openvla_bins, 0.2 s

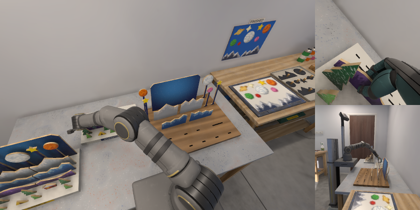R -361 117 831, 6 64 77, -25 -74 63, 12, tips 13 27 105, 18 51 106, 4 51 105. Base. Head -18 49. Camera 760, 0 -66 -75

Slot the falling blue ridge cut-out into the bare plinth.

128 128 128 128 128 128 55 128 128 128 128 128 128 128 128 128 128 128 128 128 128
